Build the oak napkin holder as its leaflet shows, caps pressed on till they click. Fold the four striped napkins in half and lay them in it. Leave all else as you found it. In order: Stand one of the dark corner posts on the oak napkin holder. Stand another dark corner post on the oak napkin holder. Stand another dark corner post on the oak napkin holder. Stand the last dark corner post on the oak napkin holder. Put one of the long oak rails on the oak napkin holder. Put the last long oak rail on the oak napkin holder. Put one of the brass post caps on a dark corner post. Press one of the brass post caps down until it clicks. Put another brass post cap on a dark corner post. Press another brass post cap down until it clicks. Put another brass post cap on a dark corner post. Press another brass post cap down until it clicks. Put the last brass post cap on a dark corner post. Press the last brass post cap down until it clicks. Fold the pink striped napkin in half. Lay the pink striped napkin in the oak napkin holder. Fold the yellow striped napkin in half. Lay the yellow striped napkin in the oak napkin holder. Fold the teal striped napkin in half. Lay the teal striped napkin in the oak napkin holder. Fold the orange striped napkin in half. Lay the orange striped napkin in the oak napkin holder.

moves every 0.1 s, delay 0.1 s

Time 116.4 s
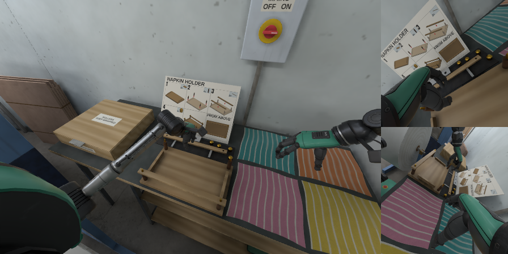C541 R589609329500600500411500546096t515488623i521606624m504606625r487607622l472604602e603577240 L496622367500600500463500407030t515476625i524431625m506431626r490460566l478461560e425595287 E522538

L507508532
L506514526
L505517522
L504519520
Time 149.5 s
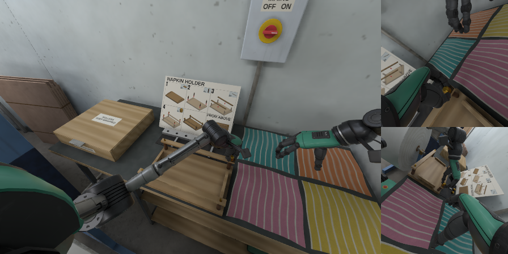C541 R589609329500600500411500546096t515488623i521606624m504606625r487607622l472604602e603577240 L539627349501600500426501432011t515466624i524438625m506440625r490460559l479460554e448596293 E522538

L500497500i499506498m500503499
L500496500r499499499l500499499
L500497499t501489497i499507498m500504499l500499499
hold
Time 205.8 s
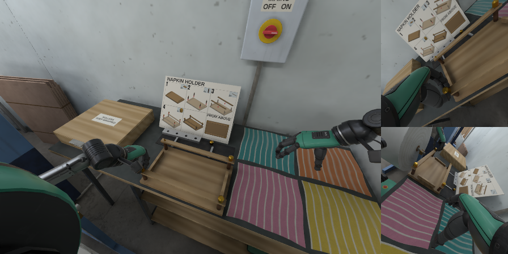C541 R589609329500600500411500546096t515488623i521606624m504606625r487607622l472604602e603577241 L450626337496600500462498407012t515466624i524440625m506439625r490460558l479460553e384571253 E522538

Lt500493498i499503499m500504498
Lt500495498m500503498r499498499
Lt500495499i500502500m500503499r500499501l500500501
Li500502499
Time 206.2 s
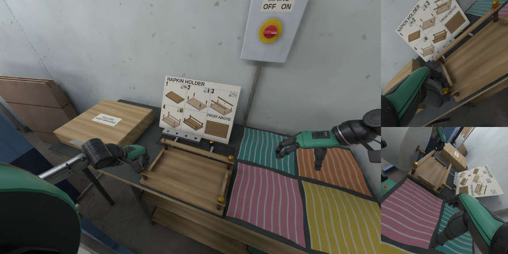C541 R589609329500600500411500546096t515488623i521606624m504606625r487607622l472604602e603577241 L450626337496600500462498407013t515467624i524440625m507438625r490459556l478459551e384571253 E522538

Lt501491498i499504499m499505499
Lt501491497r500499499
Lt501493498i499503499m500504498l500500499
Lt500494498
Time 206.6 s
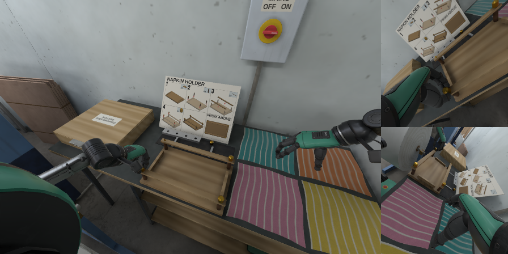C541 R589609329500600500411500546096t515488623i521606624m504606625r487607622l472604602e603577241 L450626337496600500462498407013t515467624i524440625m506438626r490458557l478459552e384571253 E522538

Ll501500500
L500500500m500503499r500500501
L500502500t501491498i500504499m500504499
Lt501489497m499505498r500500499
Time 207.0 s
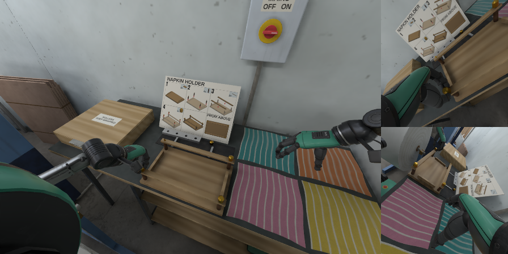C541 R589609329500600500411500546096t515488623i521606624m504606625r487607622l472604602e603577241 L450626337496600500462498407013t515467624i523440625m507439625r490457557l478459552e384571253 E522538

L500502499l500500499
L500502499t501491497i499504499
L500502499t500493498m500505498
L500501500m500504498
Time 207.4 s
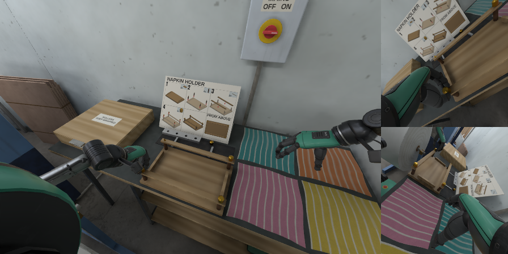C541 R589609329500600500411500546096t515488623i521606624m504606625r487607622l472604602e603577241 L450627337496600500462498407012t515466624i524440625m506438625r490457556l478459551e384571253 E522538

Li499503499
Lm500504499
hold
Lt500495498i500502499m500503499
Lt500498500i500501500m500501500
Lt500501500i500499500m500499500
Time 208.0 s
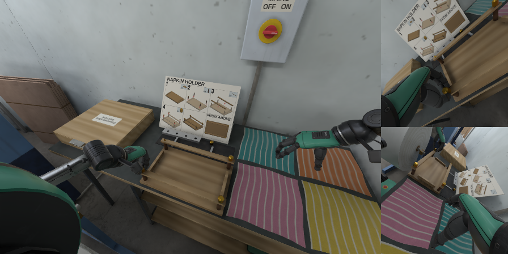C541 R589609329500600500411500546096t515488623i521606624m504606625r487607622l472604602e603577241 L450627337496600500462498407012t515467624i524440625m506438625r490457556l478459551e384571253 E522538

Lt500501500i500498500m500498500
Lt500502500i500498500m500498500
Lt500502500i500497500m500497500
Lt500505500i500494500m500495500r500501502l500501501
Lm500497500r500501504l500501503
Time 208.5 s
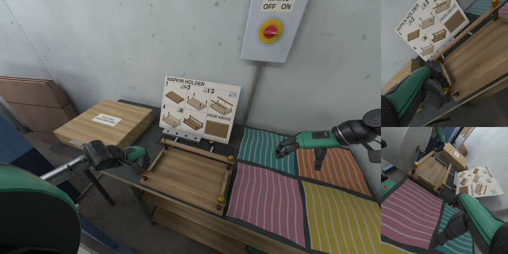C541 R589609329500600500411500546096t515488623i521606624m504606625r487607622l472604602e603577241 L450627337496600500462498407018t515469624i524438625m506436625r490457556l478459551e384571253 E522538

Lm500498500
Lr500501506l501501506
Ll500500504
Lr500500503l500500503
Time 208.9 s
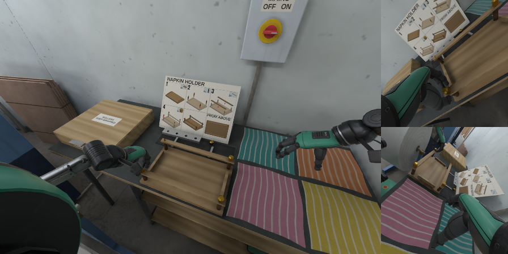C541 R589609329500600500411500546096t515488623i521606624m504606625r487607622l472604602e603577241 L450627337496600500462498407026t515473624i524433625m506433625r490459560l478460554e384571253 E522538

Lr500500502l500500502
Lr500500502
hold
Ll501500501
L500497500r500501501
L500494500l500501501
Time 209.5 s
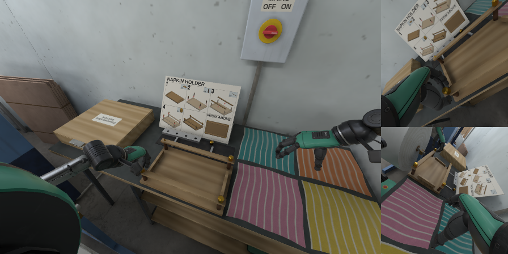C541 R589609329500600500411500546096t515488623i521606624m504606625r487607622l472604602e603577241 L450627337496600500462498407026t515474624i524432625m506433625r490459565l478460559e384571253 E522538

L500490500
L500488500
L502485502
L507484505e498494514
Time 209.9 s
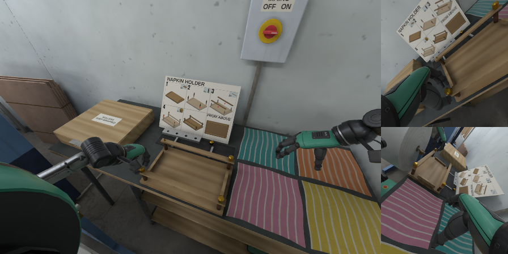C541 R589609329500600500411500546096t515488623i521606624m504606625r487607622l472604602e603577241 L450624337496600500462498407026t515474624i524432625m506433625r490460566l478461560e384570253 E522538

L519488513500498500500l501500500
L530494520500497499500
L534498525500496499500
L534500526500496499500
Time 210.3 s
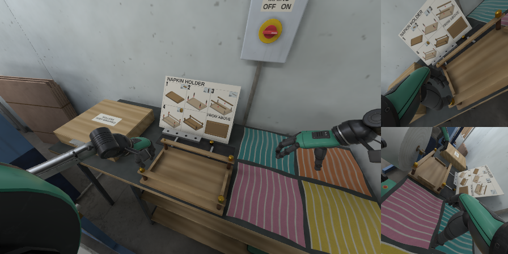C541 R589609329500600500411500546096t515488623i521606624m504606625r487607622l472604602e603577241 L457619342496600500464499407026t515474624i524432625m506433625r490460566l479461560e384568265 E522538

L535500525500496499500
L536500524501496498500
L537500524501496498500
L537500525501496498500
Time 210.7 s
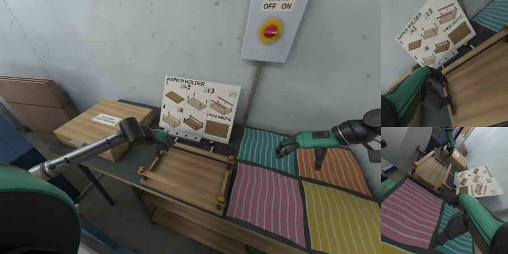C541 R589609329500600500411500546096t515488623i521606624m504606625r487607622l472604602e603577240 L471619352497600500470499404026t515474624i524432625m506433625r490460566l479461560e395576280 E522538

L537499525500496499500
L536500525500496499500
L536500525501497499500
L536500524501497499500
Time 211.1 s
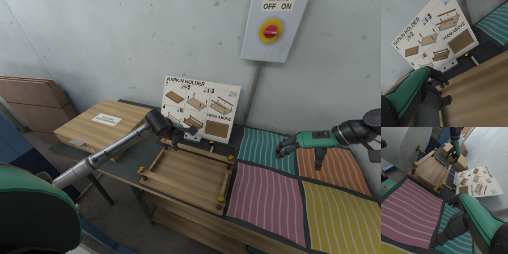C541 R589609329500600500411500546096t515488623i521606624m504606625r487607622l472604602e603577240 L486619362499600499476499403026t515474624i524432625m506433625r490460566l479461560e412586290 E522538

L536500524501497499500
L535501524501497499500
L535502525501497499500
L535502525501497500500
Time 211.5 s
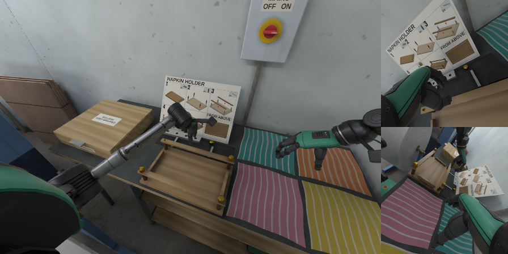C541 R589609329500600500411500546096t515488623i521606624m504606625r487607622l472604602e603577241 L501620372499600499480499402026t515474624i524432625m506433625r490460566l479461560e430589298 E522538

L536502524501497500500
L535502524501497500500
L534506523501497499500
L530511521501497499500
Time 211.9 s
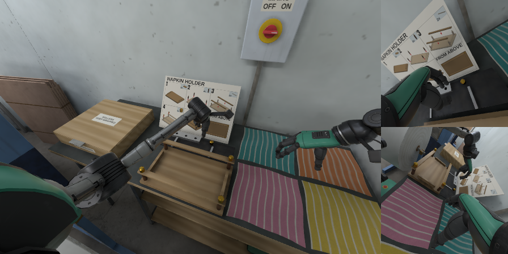C541 R589609329500600500411500546096t515488623i521606624m504606625r487607622l472604602e603577240 L515621382499600499484499401026t515474624i524432625m506433625r490460566l479461560e447586304 E522538

L519520514
L509527508
L502531503
L500531501
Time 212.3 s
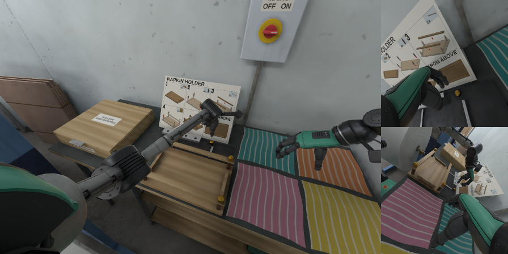C541 R589609329500600500411500546096t515488623i521606624m504606625r487607622l472604602e602577240 L524628389500600499487499401026t515474624i524432625m506433625r490460566l479461560e459583306 E522538

L500530500
L500527501
L500520501
L500514500
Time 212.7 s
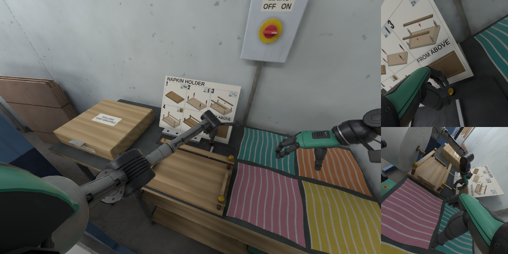C541 R589609329500600500411500546096t515488623i521606624m504606625r487607622l472604602e603577240 L525639389500600500487500401026t515474624i524432625m506433625r490460566l479461560e462584304 E522538

L499510499
L499508500
L500506500
L500507500t501500500
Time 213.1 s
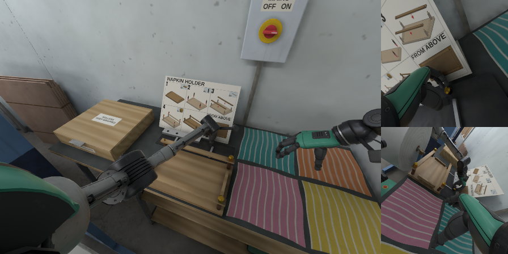C541 R589609329500600500411500546096t515488623i521606624m504606625r487607622l472604602e603577241 L525644389500600500487500401027t514474624i524432625m506433625r490460566l479461560e463584304 E522538

hold
L499507500
hold
Lt502500501
hold
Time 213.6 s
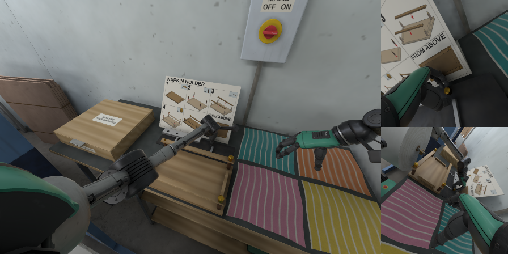C541 R589609329500600500411500546096t515488623i521606624m504606625r487607622l472604602e603577241 L525644390500600500487500401027t514474624i524432625m506433625r490460566l479461560e464584304 E522538

Lt503500501
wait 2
L499505499
L499502499t503500500
L500499500
L500496500
hold
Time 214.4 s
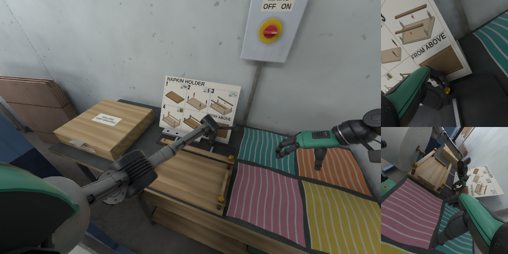C541 R589609329500600500411500546096t515488623i521606624m504606625r487607622l472604602e603577241 L524644389500600500487500401026t515474625i524432625m506433625r490460566l479461560e463584304 E522538

Lt499500500
Lt498500500
hold
hold
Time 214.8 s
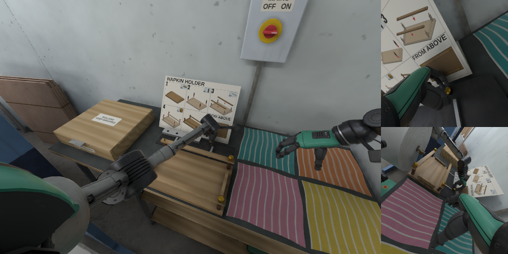C541 R589609329500600500411500546096t515488623i521606624m504606625r487607622l472604602e603577241 L524643389500600500487500401027t516474625i524432625m506433625r490460566l479461560e463584304 E522538

L500499500500502500500
L500499500500505500500
L499500500500508500500
L499500500500511500500
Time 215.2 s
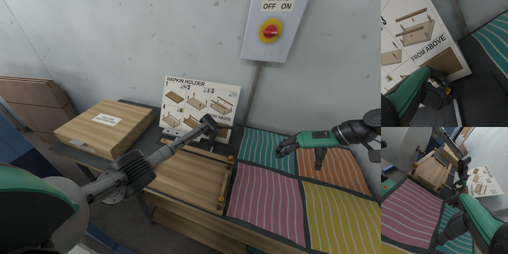C541 R589609329500600500411500546096t515488623i521606624m504606625r487607622l472604602e603577241 L524643389500600500482500402027t515474625i524432625m506433625r490460566l479461560e462584304 E522538

L500499500500515500500e489498504
L500499500500517500500
L499499500500518500500
L500500500500518500500
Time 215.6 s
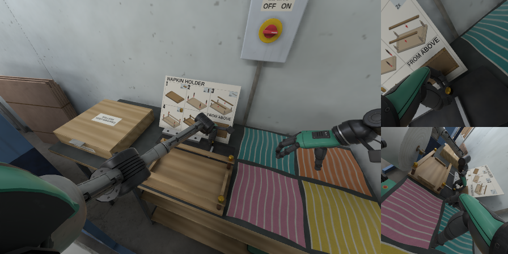C541 R589609329500600500411500546096t515488623i521606624m504606625r487607622l472604602e603577240 L524643389500600500462500408027t515474625i524432625m506433625r490460566l479461560e458584305 E522538

L499501500500516500500
L500502500500511499500
L499503500500506499500
L500504500
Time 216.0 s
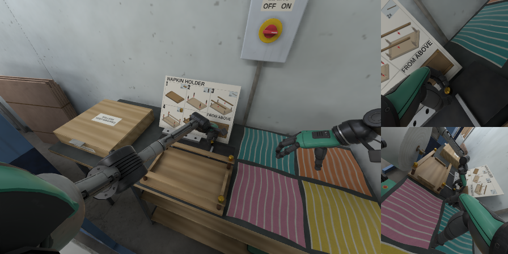C541 R589609329500600500411500546096t515488623i521606624m504606625r487607622l472604602e603577240 L524644389500600500444500417027t515474625i524432625m506433625r490460566l479461560e456583306 E522538

L500505500
L500504500
L500503500
L500502499
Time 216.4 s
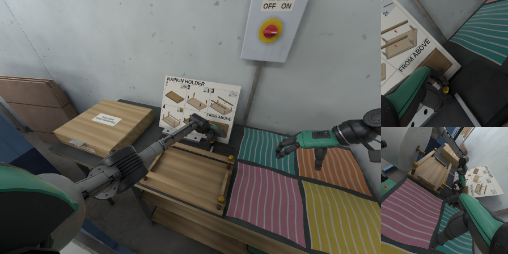C541 R589609329500600500411500546096t515488623i521606624m504606625r487607622l472604602e603577240 L524646389500600500444500417027t515474625i524432625m506433625r490460566l479461560e457583306 E522538

hold
Lm500499500
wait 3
L501500501t500494500i500504500m500505500
hold
L501499501i500504500
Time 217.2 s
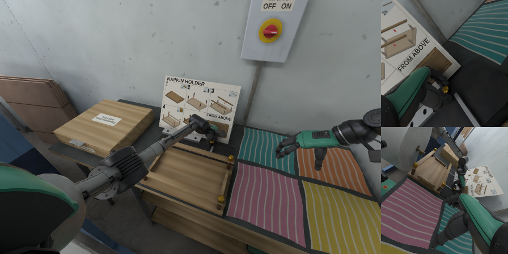C541 R589609329500600500411500546096t515488623i521606624m504606625r487607622l472604602e603577241 L524646389500600500444500417025t515473625i524433625m506433625r490460566l479461560e457583306 E522538

Lt500496500i500505500m500504500
Lt500496499i500501500m500502500
Lt501490497i499504499m500504498r500499498l500500498
Lt501485495i499506498m500506497r500500497
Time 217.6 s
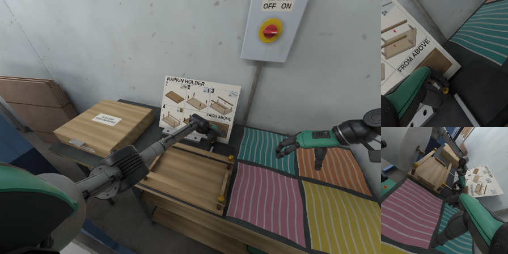C541 R589609329500600500411500546096t515488623i521606624m504606625r487607622l472604602e603577240 L524646390500600500444500417015t515468625i524438625m506438625r490460566l479461560e457583306 E522538

Lm500507497l501500497
Li499508498m500508497r500500497l501499497
Lr500500497
Lt501487496r500500497l500500497
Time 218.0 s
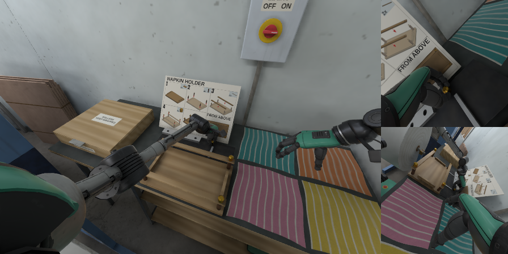C541 R589609329500600500411500546096t515488623i521606624m504606625r487607622l472604602e603577240 L524646390500600500444500417012t516466624i524439625m506439625r490460563l479461557e457583306 E522538

Lr500500497l500500498
hold
L500499500t501488496i499505498m500506498r500499497l500499498
L500497500
